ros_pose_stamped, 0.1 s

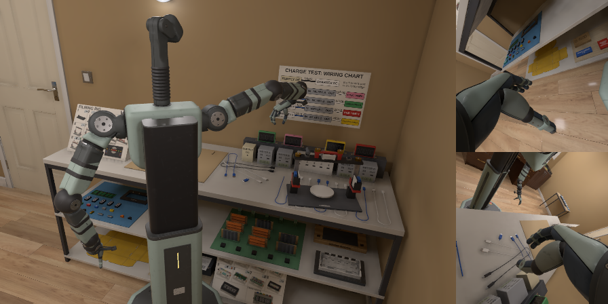R 265 -631 1096, 1 2 -100, 14 99 2, 36, tips 13 15 104, 20 63 105, 5 64 105, -8 34 56. L 167 303 528, 1 -2 -100, -100 0 -1, 81, tips 13 10 103, 18 -89 104, 3 -90 105, -11 -90 102. Base. Camera -1144 177 1620, 86 -32 -40, -34 -94 3
right_pose: {position: {x: 0.2653, y: -0.6314, z: 1.0957}, orientation: {x: 0.072, y: 0.997, z: 0.011, w: 0.002}}
right_gripper: {position: 0.0357}
right_thumb: {thumb_x: 0.0127, thumb_y: 0.0152, thumb_z: 0.1043}
right_index: {index_x: 0.0198, index_y: 0.0634, index_z: 0.1053}
right_middle: {middle_x: 0.0052, middle_y: 0.0635, middle_z: 0.1053}
right_ring: {ring_x: -0.0083, ring_y: 0.0336, ring_z: 0.0556}
left_pose: {position: {x: 0.1670, y: 0.3026, z: 0.5280}, orientation: {x: 0.706, y: -0.708, z: 0.010, w: 0.002}}
left_gripper: {position: 0.0806}
left_thumb: {thumb_x: 0.0126, thumb_y: 0.0103, thumb_z: 0.1033}
left_index: {index_x: 0.0177, index_y: -0.0890, index_z: 0.1043}
left_middle: {middle_x: 0.0034, middle_y: -0.0895, middle_z: 0.1053}
left_ring: {ring_x: -0.0105, ring_y: -0.0901, ring_z: 0.1021}
base: {forward: 0.0000, left: 0.0000, turn_left: 0.000}

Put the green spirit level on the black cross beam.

right_pose: {position: {x: 0.2745, y: -0.6242, z: 1.0976}, orientation: {x: 0.094, y: 0.995, z: 0.014, w: 0.005}}
right_thumb: {thumb_x: 0.0128, thumb_y: 0.0150, thumb_z: 0.1043}
right_index: {index_x: 0.0198, index_y: 0.0632, index_z: 0.1053}
right_middle: {middle_x: 0.0052, middle_y: 0.0636, middle_z: 0.1053}
right_ring: {ring_x: -0.0083, ring_y: 0.0336, ring_z: 0.0557}
left_pose: {position: {x: 0.1670, y: 0.3027, z: 0.5279}, orientation: {x: 0.706, y: -0.708, z: 0.010, w: 0.002}}
